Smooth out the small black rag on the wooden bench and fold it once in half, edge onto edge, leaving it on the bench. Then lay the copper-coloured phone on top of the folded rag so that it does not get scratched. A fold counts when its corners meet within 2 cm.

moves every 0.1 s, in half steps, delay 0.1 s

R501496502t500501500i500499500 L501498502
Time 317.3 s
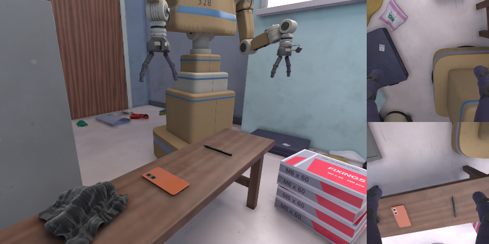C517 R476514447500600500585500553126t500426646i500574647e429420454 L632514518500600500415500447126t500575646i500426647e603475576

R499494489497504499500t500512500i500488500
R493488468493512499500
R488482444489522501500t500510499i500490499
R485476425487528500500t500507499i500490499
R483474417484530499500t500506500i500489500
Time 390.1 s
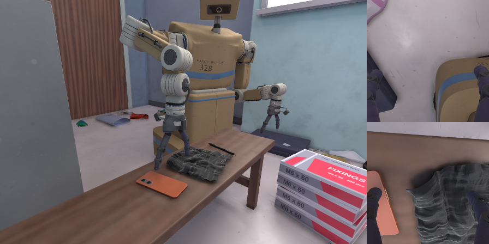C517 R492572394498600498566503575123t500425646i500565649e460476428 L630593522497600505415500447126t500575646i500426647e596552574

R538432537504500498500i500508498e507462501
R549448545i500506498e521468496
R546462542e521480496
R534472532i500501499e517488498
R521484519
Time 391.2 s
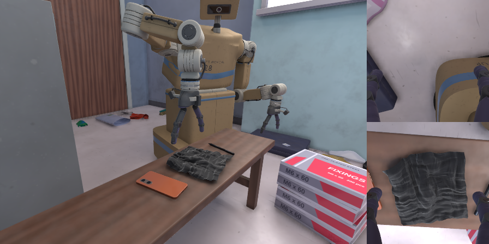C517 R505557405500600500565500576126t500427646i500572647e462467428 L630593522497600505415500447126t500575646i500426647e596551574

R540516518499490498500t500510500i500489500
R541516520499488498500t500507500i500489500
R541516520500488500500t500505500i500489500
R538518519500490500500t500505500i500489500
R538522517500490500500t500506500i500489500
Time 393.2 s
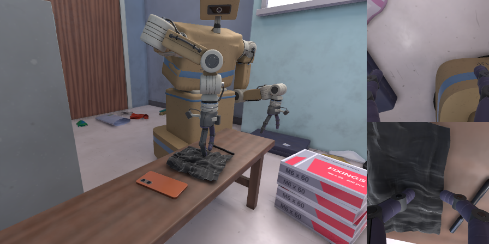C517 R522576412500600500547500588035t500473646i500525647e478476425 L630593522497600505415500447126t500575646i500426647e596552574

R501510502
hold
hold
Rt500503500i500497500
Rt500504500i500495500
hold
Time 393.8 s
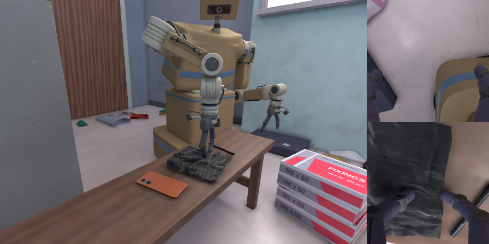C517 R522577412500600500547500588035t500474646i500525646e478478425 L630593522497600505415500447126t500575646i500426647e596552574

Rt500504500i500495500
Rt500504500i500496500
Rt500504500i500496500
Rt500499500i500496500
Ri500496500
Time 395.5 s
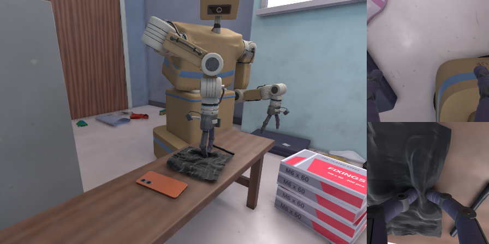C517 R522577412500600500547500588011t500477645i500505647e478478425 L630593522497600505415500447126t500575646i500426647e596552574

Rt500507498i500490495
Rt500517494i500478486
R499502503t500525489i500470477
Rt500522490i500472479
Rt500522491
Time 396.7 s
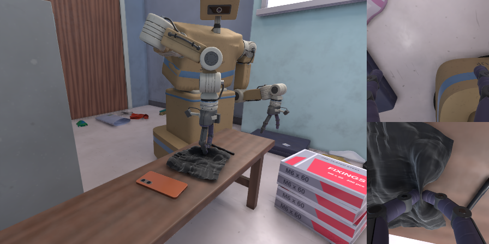C517 R521572410500600500547499588000t500482644i500498645e476475425 L630593522497600505415500447126t500575646i500426647e596552574

R483450470505500497500
R481454467507500496500
R481458467507500496500
R483464470507500496500
R487470478505500497500
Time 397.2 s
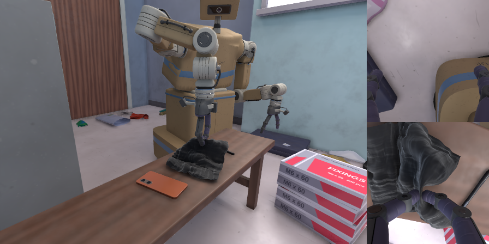C517 R516560402504600506546493588000t500482645i500498645e473468426 L630593522497600505415500447126t500575646i500426647e596552574

R492482488
hold
hold
hold
hold
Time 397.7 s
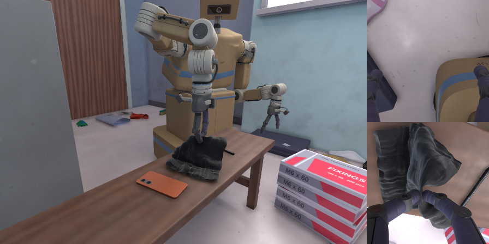C517 R515557399505600508546491588000t500482645i500498645e473468426 L630593522497600505415500447126t500575646i500426647e596552574

hold
hold
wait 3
R508510516496500502500
R517524530493502504500
R521532538491502504500
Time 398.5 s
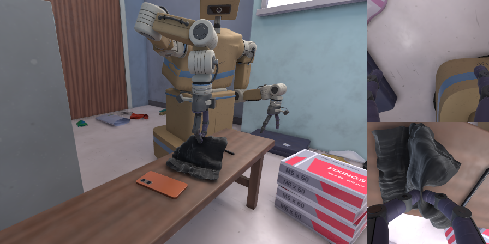C517 R515558400504600507546492588000t500482645i500498645e473468426 L630593522497600505415500447126t500575646i500426647e596552574

R522534540491500504500
R520538535493500504500
R513540527495502503500e522520496
R508540516
R504538509498500501500
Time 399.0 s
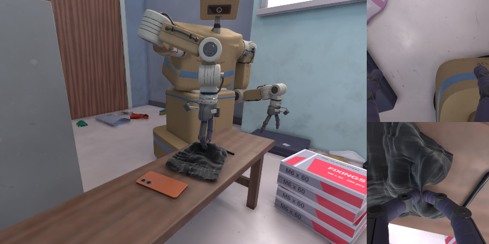C517 R520569408500600500547500588000t500482645i500498645e476473425 L630593522497600505415500447126t500575646i500426647e596552574

R500530504
R499522503
R498516501
R501514502
R501508502
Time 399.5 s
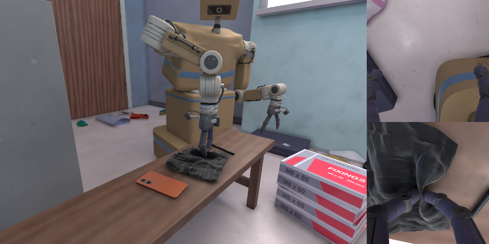C517 R521577409500600500547500588000t500482645i500498645e478477425 L630593522497600505415500447126t500575646i500426647e596552574

hold
hold
R501500502
R502500504t500515494i500483488
R504500507t500501499i500508499
R502500508t500492501i500526502
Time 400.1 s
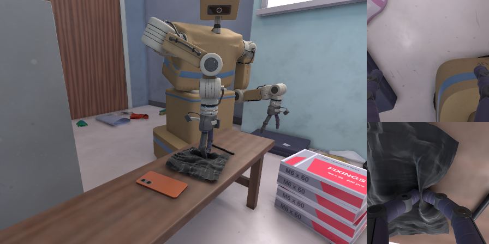C517 R521578410500600499547501588000t500482644i500499645e478478425 L630593522497600505415500447126t500575646i500426647e596552574

R502500508t500489502i500529502
R502500508t500487503
Rt500489502i500515501
R500498504t500491502i500510501
R499480503
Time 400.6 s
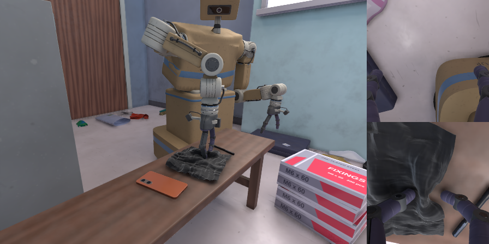C517 R522577411500600499547501588040t500471646i500528646e478478425 L630593522497600505415500447126t500575646i500426647e596552574

R501456502
R510432497t500501500i500498500
R520424495t500504499i500496500
R528432493t500505499i500495500
R529450495i500497500
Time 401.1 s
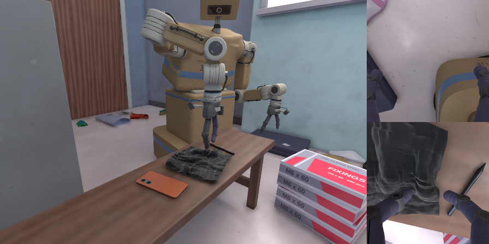C517 R524565410500600499547501588043t500470646i500529647e478472425 L630593522497600505415500447126t500575646i500426647e596552574

R519474497
R506488499
Re509496500
hold
hold
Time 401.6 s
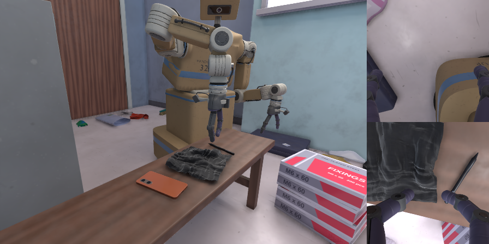C517 R527560410500600500547500588038t500472646i500527647e481468426 L630593522497600505415500447126t500575646i500426647e596552574

R513516494t500505500i500495500
R527532487t500506499i500491498
R532546484t500504500i500496500
R526550485500500500500t500507498i500489497
R514548493t500499501i500501501
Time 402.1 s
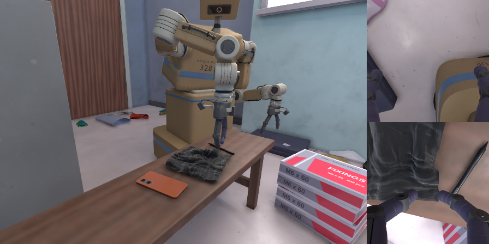C517 R532568407500600500547500588027t500478645i500521646e487472426 L630593522497600505415500447126t500575646i500426647e596552574

R504538498t500498501
R501528502
R500522500
R499518503
R498512501i500501500
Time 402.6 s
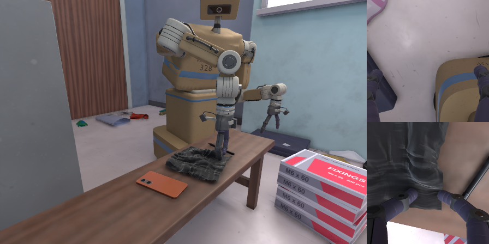C517 R534577406500600500547500588028t500477646i500522646e492479426 L630593522497600505415500447126t500575646i500426647e596552574

R499506503
hold
R499506503i500501501
hold
Rt500504500i500497501
R499504503
R499502503t500504500i500496501
Rt500504500i500496500
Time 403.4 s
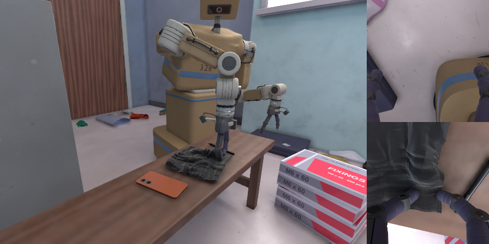C517 R534577406500600500547500588024t500479646i500520646e492480426 L630593522497600505415500447126t500575646i500426647e596551574

Rt500504500i500496500
Rt500504500i500496500
Rt500504501i500496501
Rt500504501i500497501
Rt500504500i500496500
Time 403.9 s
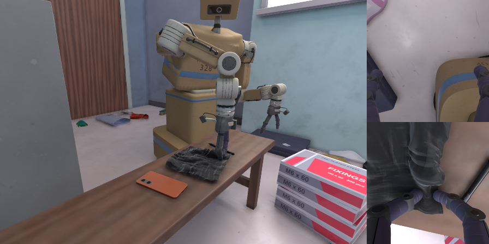C517 R534577406500600500547500588013t500485646i500515646e492480426 L630593522497600505415500447126t500575646i500426647e596552574

Rt500506500i500495500
R499502503t500505500
Rt500505500i500496500
Rt500505500i500496500
Rt500501500i500495500
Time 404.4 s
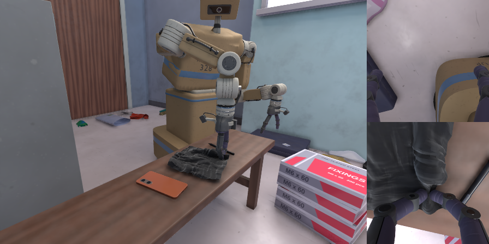C517 R534577406500600500547500588002t500492646i500510646e492479426 L630593522497600505415500447126t500575646i500426647e596552574

hold
Rt500510495i500487494
Rt500520490i500475486
R496502502t500526485i500466478
Ri500466478
hold
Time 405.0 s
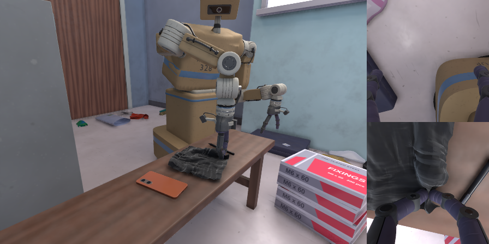C517 R534577406500600500547500588000t500493646i500508646e492479426 L630593522497600505415500447126t500575646i500426647e596552574

hold
R497478499
R496458496
R494442487502500499500
R488444481504500498500
R485444470505500497500
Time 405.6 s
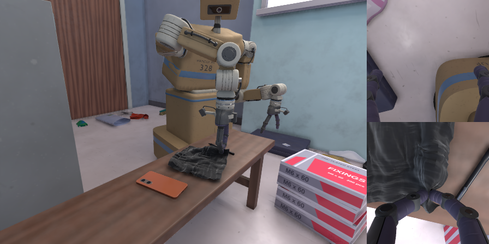C517 R533568403501600501547499588000t500493646i500508646e489474426 L630593522497600505415500447126t500575646i500426647e596552574

R482452464507500496500
R480466456509500496500
R479480453513500494500
R476502452515500495500
R479520457513502494500
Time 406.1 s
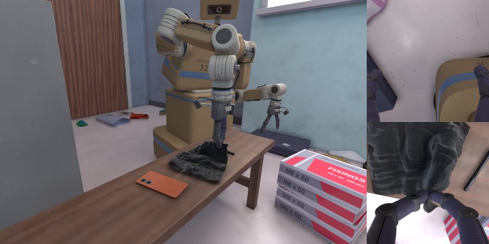C517 R528561393505599510547489588000t500493646i500508646e491472426 L630593522497600505415500447126t500575646i500426647e596552574

R487534469508500494500
R493538481504500496500
R496538493
R498532501
R497520504
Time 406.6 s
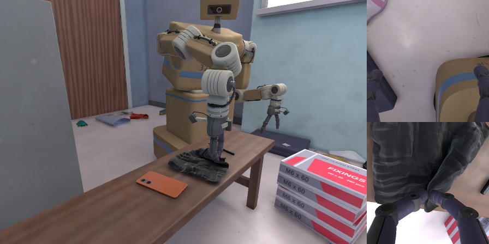C517 R526570387508598516546482587000t500493646i500508646e504484429 L630593522497600505415500447126t500575646i500426647e596552574

R500506504
hold
hold
hold
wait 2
R496496506
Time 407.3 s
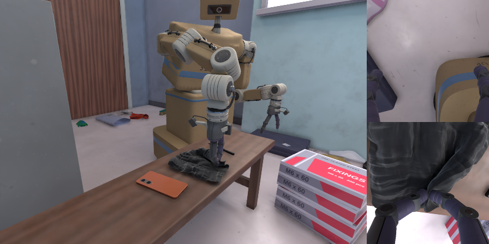C517 R526573387508598516547482587000t500493646i500508646e504486430 L630593522497600505415500447126t500575646i500426647e596552574

hold
hold
hold
R496496497498500501500
R493498490496500502500
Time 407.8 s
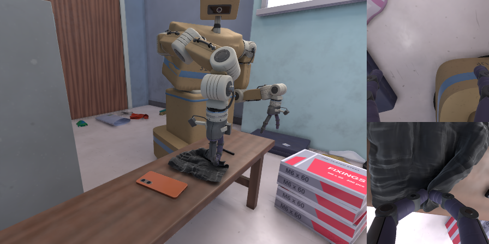C517 R526573387508598516547482587000t500493646i500508646e503485430 L630593522497600505415500447126t500575646i500426647e596552574

R491500487495500503500
R491500487
R494498492496500500500
hold
R499496503
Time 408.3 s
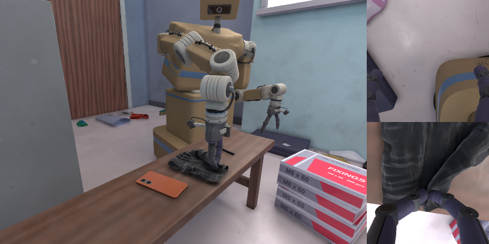C517 R524573383507599512547486587000t500493646i500508646e505487430 L630593522497600505415500447126t500575646i500426647e596552574

hold
Ri500467478
Rt500516490i500476485
Rt500500497i500495496
Rt500489500i500509500
Rt500487501i500512501
Rt500489502i500513502
Rt500496501i500506501
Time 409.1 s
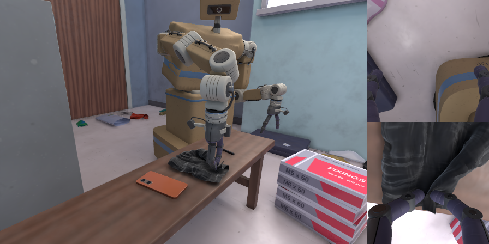C517 R524573383507599512547486587013t500484646i500514646e504487430 L630593522497600505415500447126t500575646i500426647e596552574

Ri500501500
R497496504
R491494491494500505500
R484494477487500509500
R477490462479500511500
